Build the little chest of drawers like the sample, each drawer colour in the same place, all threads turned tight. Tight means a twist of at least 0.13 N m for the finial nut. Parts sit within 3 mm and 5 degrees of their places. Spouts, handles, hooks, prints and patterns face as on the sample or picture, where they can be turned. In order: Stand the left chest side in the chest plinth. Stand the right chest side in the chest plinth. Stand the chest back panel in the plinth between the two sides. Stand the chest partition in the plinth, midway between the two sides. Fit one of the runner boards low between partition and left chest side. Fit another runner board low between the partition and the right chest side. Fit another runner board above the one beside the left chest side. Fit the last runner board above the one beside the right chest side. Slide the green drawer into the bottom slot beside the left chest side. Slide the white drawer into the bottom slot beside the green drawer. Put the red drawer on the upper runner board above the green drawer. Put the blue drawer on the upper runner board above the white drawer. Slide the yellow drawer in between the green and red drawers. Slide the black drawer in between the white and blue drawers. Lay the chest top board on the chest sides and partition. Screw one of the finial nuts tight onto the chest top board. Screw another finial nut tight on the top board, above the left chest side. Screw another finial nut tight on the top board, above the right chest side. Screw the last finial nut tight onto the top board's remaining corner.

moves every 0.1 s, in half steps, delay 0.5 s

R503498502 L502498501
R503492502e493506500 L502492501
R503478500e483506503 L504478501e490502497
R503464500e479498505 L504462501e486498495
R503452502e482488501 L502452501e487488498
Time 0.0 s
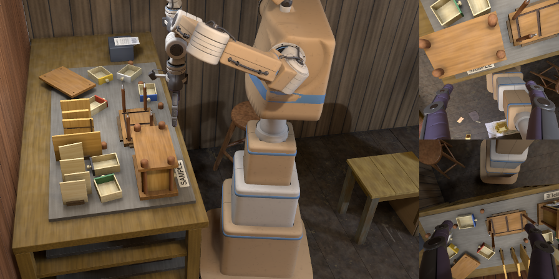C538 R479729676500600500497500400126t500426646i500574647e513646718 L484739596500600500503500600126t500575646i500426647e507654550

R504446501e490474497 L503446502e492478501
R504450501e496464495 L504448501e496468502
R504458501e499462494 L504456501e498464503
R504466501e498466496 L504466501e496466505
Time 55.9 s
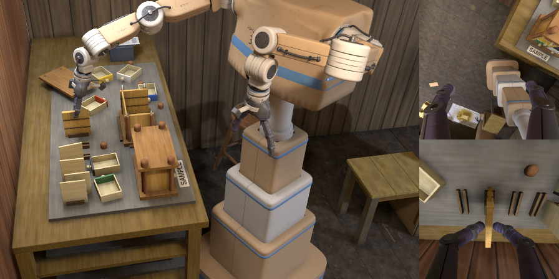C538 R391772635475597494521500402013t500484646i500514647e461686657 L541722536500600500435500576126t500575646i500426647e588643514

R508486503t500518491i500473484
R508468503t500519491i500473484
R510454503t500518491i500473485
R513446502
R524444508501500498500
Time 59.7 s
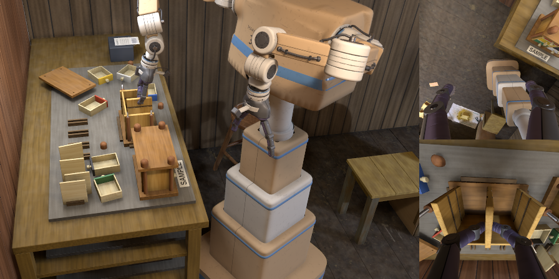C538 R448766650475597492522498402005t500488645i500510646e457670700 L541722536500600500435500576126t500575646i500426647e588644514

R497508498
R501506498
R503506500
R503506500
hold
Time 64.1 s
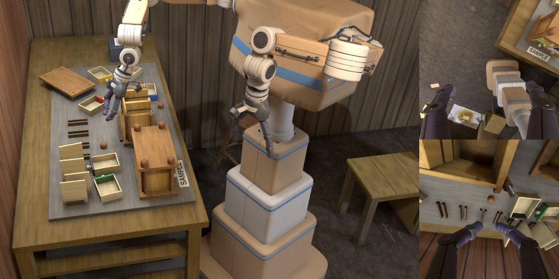C538 R422764622462591482538497408022t500481646i500519647e456671680 L539721533500600500437500578126t500575646i500426647e587644511

B523536468
B517527476
B509515487
hold
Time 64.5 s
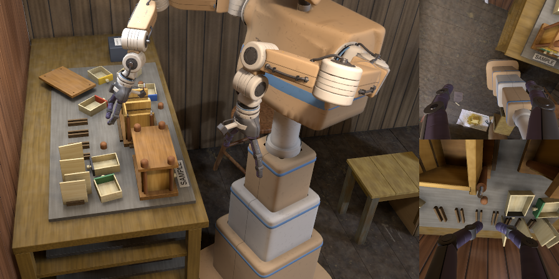C538 R426764616460591487527498404022t500481646i500519647e465671671 L531722514500600500447500585126t500575646i500426647e577644490

hold
hold
hold
hold
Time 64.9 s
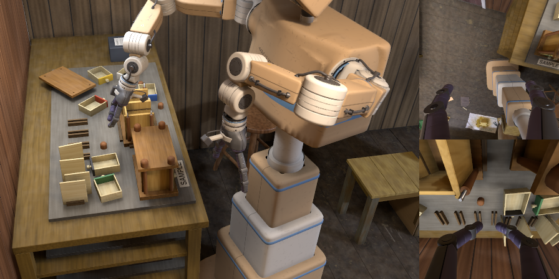C538 R427764613459591491518498402022t500481646i500519647e472671664 L523722502500600500454500589126t500575646i500426647e565643472

hold
hold
hold
hold
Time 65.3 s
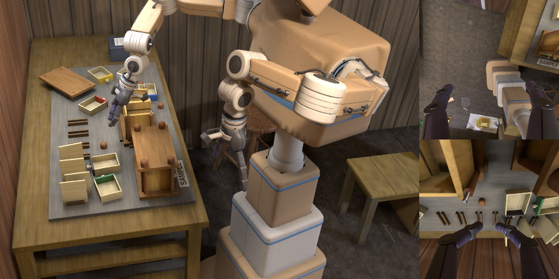C538 R427764614459591490518497402022t500481646i500519647e472671664 L523722503500600500454500589126t500575646i500426647e564643470

R501496498t500502500i500499500
R492496491500496503500t500503499i500497499
R480498483498492506500t500509497i500488496
R463500470497488510500t500503499i500496499
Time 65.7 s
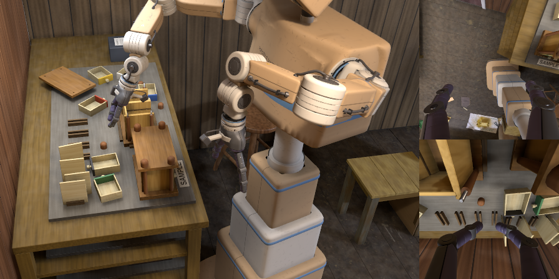C538 R427764613459591490518498402022t500481646i500519647e472671664 L522722502500600500454500589126t500575646i500426647e564644470

R445500460497484515500t500509497i500488496
R434502449497482518500t500500501i500500501
R427504444497484518500t500507497i500489496
R429508445498488513500t500495502i500506503
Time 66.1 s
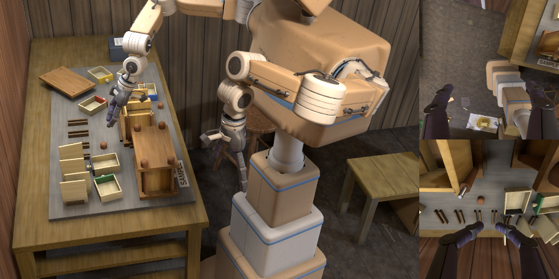C538 R425764612458590490520498402019t500483646i500518646e472671663 L522722502500600500454500589126t500575646i500426647e564644470

R437508451500492510500
R453506463500494507500
R469504475
R488500489
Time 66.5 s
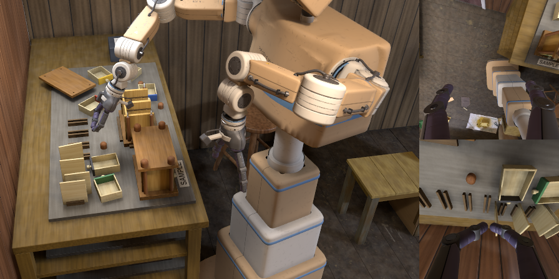C538 R412766602451585483531499405003t500489644i500509644e471675657 L522722502500600500454500589126t500575646i500426647e564644471

hold
hold
hold
hold
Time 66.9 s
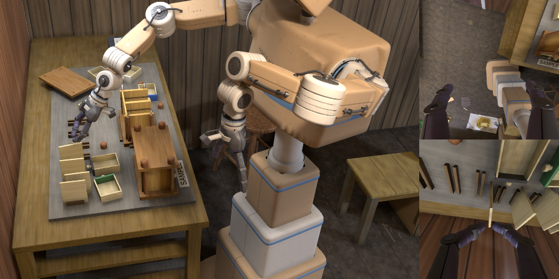C538 R398768593448583479537500407012t500485646i500514646e471681642 L522722502500600500454500589126t500575646i500426647e564643471

R503498502
hold
hold
R503496502
hold
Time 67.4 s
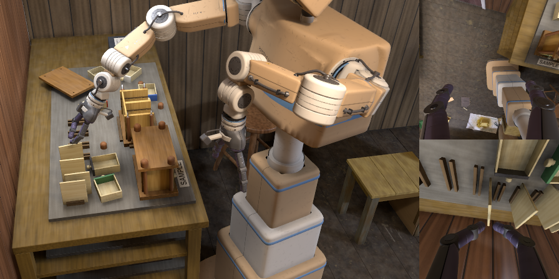C538 R397768592447582479537500407013t500485646i500515646e472683639 L523722502500600500454500589126t500575646i500426647e564643470

hold
R503506500
R501516498
R501520498
R500518500
R500518500
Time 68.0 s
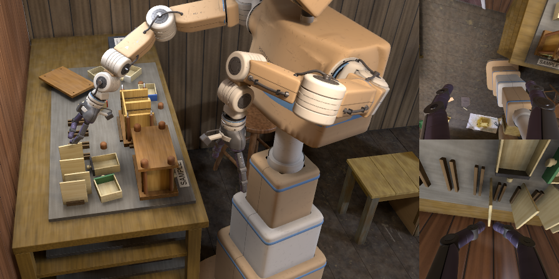C538 R397769592447582479537500407013t500485646i500515646e472683639 L522722502500600500454500589126t500575646i500426647e564644470

R501516498
R503506500499502502500
hold
hold
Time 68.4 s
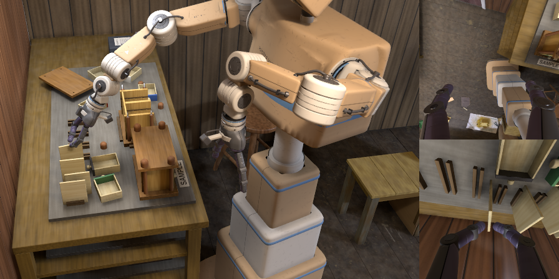C538 R396773592447582479537500407013t500485646i500515646e473686637 L522722502500600500454500589126t500575646i500426647e564644470

hold
hold
hold
hold
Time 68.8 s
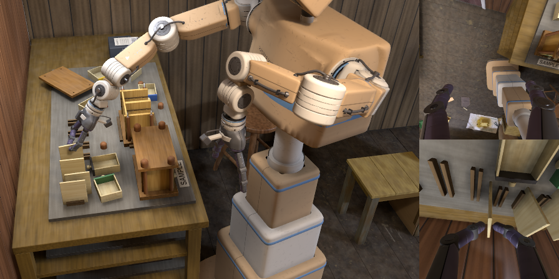C538 R396776592447582479536500407013t500485646i500515646e474690633 L522722502500600500454500589126t500575646i500426647e564643470

hold
Rt500504500i500495500
hold
Rt500504500
Rt500504500i500495500
Rt500504500i500495500
Rt500499500i500499500
Rt500505498i500491496
Rt500511494i500483491
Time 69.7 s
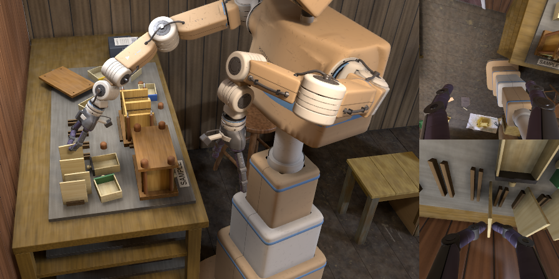C538 R396776592447582479536500407007t500488646i500512647e474690634 L522722502500600500454500589126t500575646i500426647e564644470

R506496502t500515492i500479488
Rt500514493i500480489
R506484502i500479489
R506468502t500514494
R506458502502496501500e491466508
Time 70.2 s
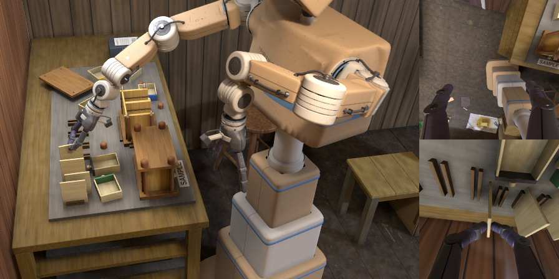C538 R396776592447582479536500407003t500489646i500509647e474690634 L523722502500600500454500589126t500575646i500426647e564644470

R505454504502492504500
R510460507501486508500
R524470515503480512500
R541474525506470519500
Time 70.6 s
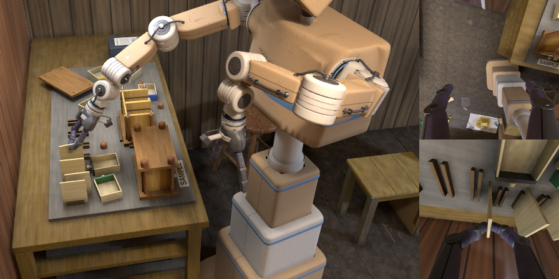C538 R396775592446582479536500407000t500491645i500508646e474689635 L522722502500600500454500589126t500575646i500426647e564644470

R558472536507460528500e505484608
R572470543509454534500e520504629
R577472547512454538500e531516623
R578474545512454541500e541518612
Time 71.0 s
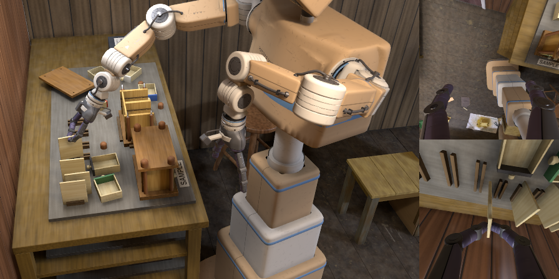C538 R396767592445580477542502409000t500491645i500508646e471681641 L522722502500600500454500589126t500575646i500426647e564644470

R578476543512456541500e550526601
R580476539514458545500e557532592
R582478538514460548500e555536573
R584482534515462551500e550532557
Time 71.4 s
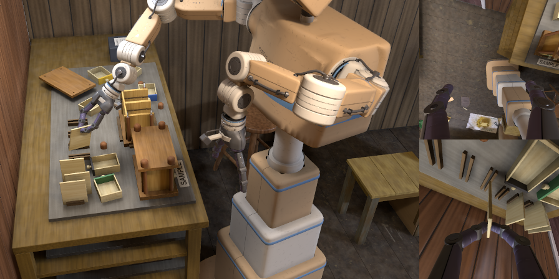C538 R407761599438571465563518424000t500491645i500508646e473677664 L522722502500600500454500589126t500575646i500426647e564643470

R585484530514466552500e543536539
R585488526514468555500e535540523
R587492520516470556500e527546510
R590496516516474556500e528556503
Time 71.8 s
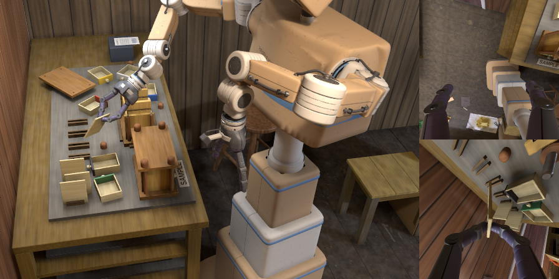C538 R424756608432555451574545450000t500491645i500508646e483682687 L522722502500600500454500589126t500575646i500426647e564644470

R595500513514478558500e534566501
R594500517514482555500e540562502
R600502529512484554500e551558508
R594502544510488544500e557542517
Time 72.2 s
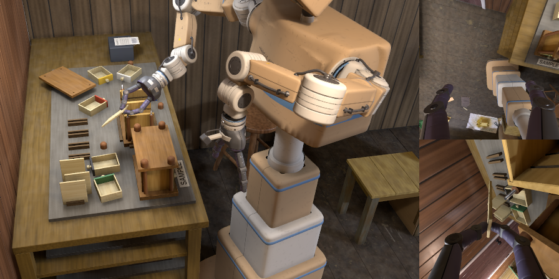C538 R442752615430536438560576475000t500491645i500508646e493689697 L523722502500600500454500589126t500575646i500426647e564644470

R586500558508492533500e563524526
R581502572505496524500e573508536
R574506585502498514500e584496542
R565514587e586494538
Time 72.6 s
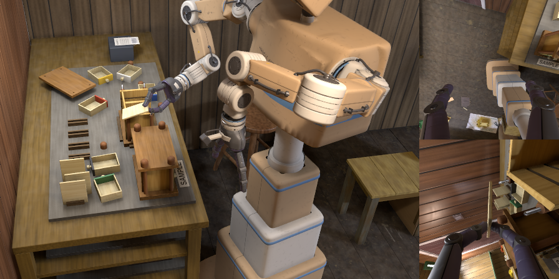C538 R461751618430515430528596493000t500491645i500508646e501700699 L522722502500600500454500589126t500575646i500426647e564644471

R555532578499498502500e582508523
R540552557e578528503
R526576536e584556480
R513592517e582574459
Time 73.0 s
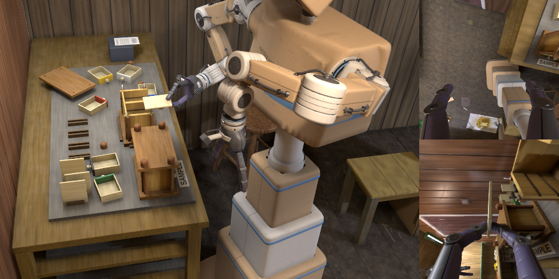C538 R479751631432503427503600501000t500491645i500508646e515705705 L522722502500600500454500589126t500575646i500426647e564644471

R504598505e577582440
R496590502e561578431
R490560500
R482536497
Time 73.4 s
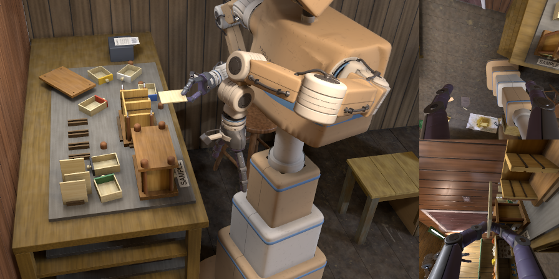C538 R491759647433501426501600501000t500491645i500508646e532706710 L523722503500600500454500589126t500575646i500426647e564644471

R472520494
R472512494
R484506495
hold
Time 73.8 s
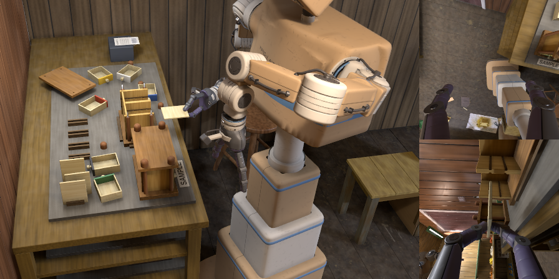C538 R491779650433500426500600500000t500491645i500508646e549723698 L523722502500600500454500589126t500575646i500426647e564644471

hold
hold
hold
hold
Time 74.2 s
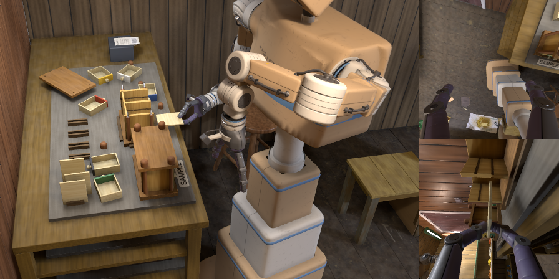C538 R486785649433500426501600500000t500491645i500508646e548729691 L522722502500600500454500589126t500575646i500426647e563644471

R501498498
hold
R501498498
hold
hold
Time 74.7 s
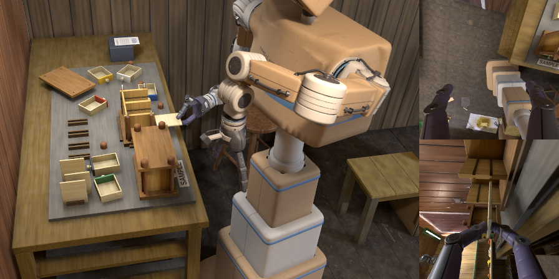C538 R485785648433501426501600500000t500491645i500508646e547729691 L523722502500600500454500589126t500575646i500426647e563644471

R497498498502502501500
R492498494
R491498496500500503500
R491498496
R492498497
R494496498
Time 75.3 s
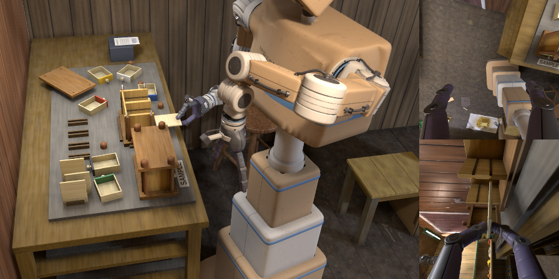C538 R485786648433501426501600500000t500491645i500508646e547729691 L523722502500600500454500589126t500575646i500426647e563644471

hold
R500498500t500514493i500480490
hold
hold
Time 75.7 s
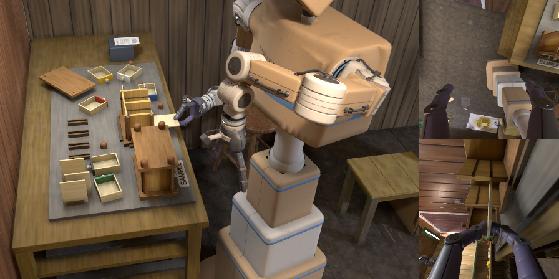C538 R483786647432500426500600501000t500491645i500508646e546730690 L522722502500600500454500589126t500575646i500426647e563644471

R488496496501500498500t500513494i500482491
R473496493t500510495i500486493
R463498490503500500500t500508496i500488495
R459498492t500507497i500490496
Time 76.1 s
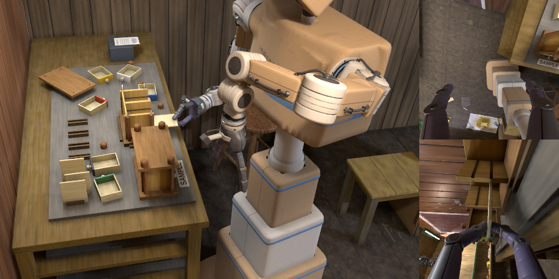C538 R482786647432500426500600501000t500491645i500508646e545730690 L523722502500600500454500589126t500575646i500426647e563644471

R457496491501500498500t500506497i500491496
R457496491502502497500t500505498i500492497
R464496491506502495500i500493497
R470496493510500493500t500505498
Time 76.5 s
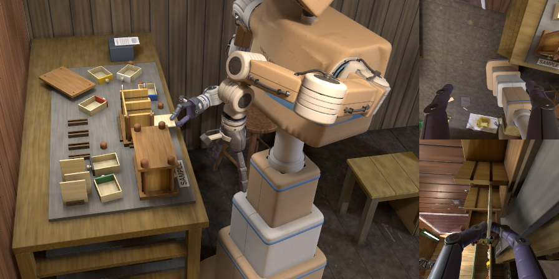C538 R478786647432501426500600501000t500491645i500508646e543730690 L523722502500600500454500589126t500575646i500426647e563644471

R478496493512500491500
R481494496510500490500i500494498
R485496497510500490500t500504498
R486496495510498490500
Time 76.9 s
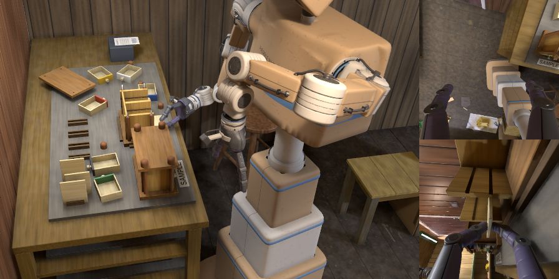C538 R469786645432503427502600503001t500491645i500509646e537729690 L522722502500600500454500589126t500575646i500426647e563644471

R488496496508500493500
R491496498506500495500
R497496498
hold
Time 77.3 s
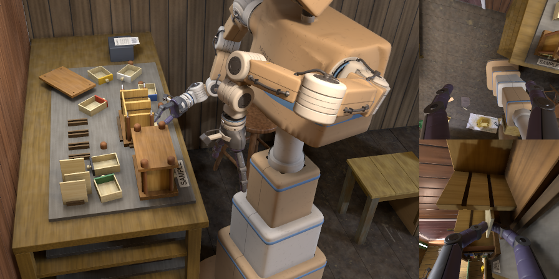C538 R463786643432513428508599510001t500491646i500509647e530723696 L522722502500600500454500589126t500575646i500426647e564644471

hold
Rt500503499i500496498
Rt500501500i500498500
Rt500499500i500501500
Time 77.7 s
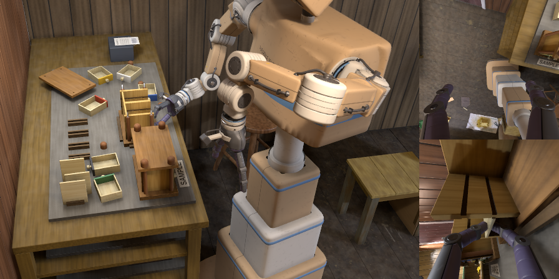C538 R460786643433521428514598516002t500490645i500509647e526718700 L522722502500600500454500589126t500575646i500426647e564644471

Rt500497500i500503500
Rt500495500i500505500
Rt500490500i500510499
Rt500493500
Ri500508500
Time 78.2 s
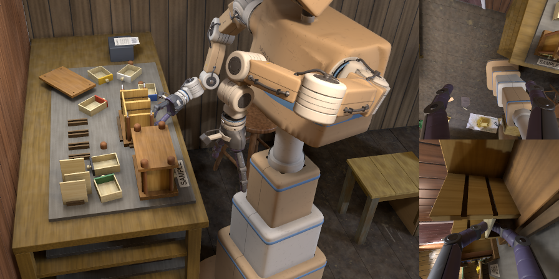C538 R459786643434521428514598516003t500490646i500509647e525718700 L522722502500600500454500589126t500575646i500426647e564644471

Ri500508501
Ri500509502
Ri500510502
Ri500511502
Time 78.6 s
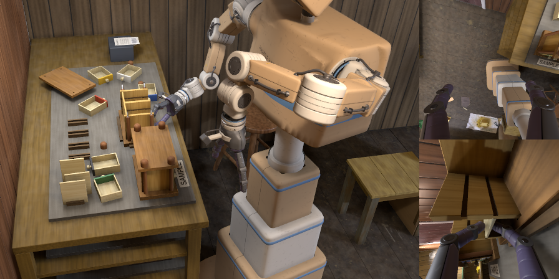C538 R459785643434521428514598516014t500483646i500513646e525718700 L522722502500600500454500589126t500575646i500426647e564644471

R506502502i500512502
R513500502504500498500i500512503
R524500505508500493500i500513503
R531496505509500492500i500513503
R535488506510500490500i500506501
R538482506510500490500i500496499
R545482503509500494500i500493499
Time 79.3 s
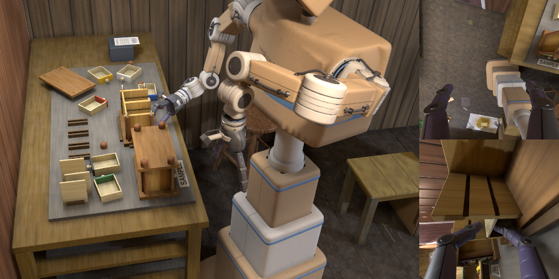C538 R460785642434521428514598517018t500481646i500515645e525717700 L523722502500600500454500589126t500575646i500426647e564644471

R556488502504498498500i500493499
R566496501
R576498501
R580496502500500500500
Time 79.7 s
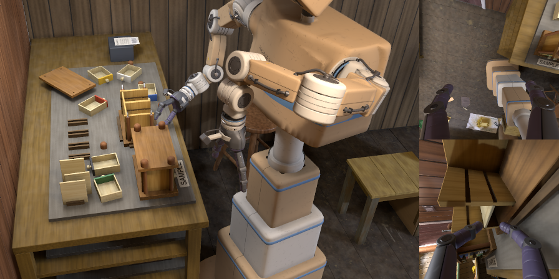C538 R466784644435531430521595523030t500481646i500527648e524711705 L522722503500600500454500589126t500575646i500426647e564644471

R565494503
R545494503
R524496501
hold
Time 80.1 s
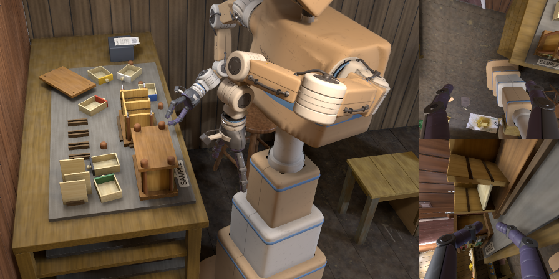C538 R478783645437535431523594526023t500481646i500520647e526706709 L522722502500600500454500589126t500575646i500426647e564644471

hold
hold
B501503500
B503512500
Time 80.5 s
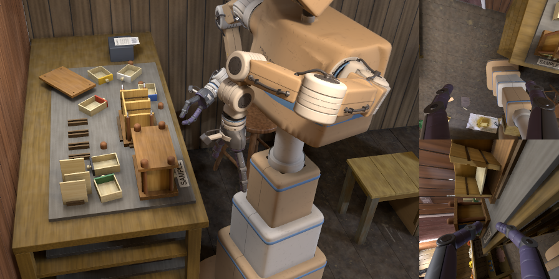C538 R491782645437535431523594527022t500481646i500520647e531706710 L523722502500600500454500589126t500575646i500426647e564644471

B506525500
B509538499
B511548499
B512555500
R502498501500502500500 B513559500
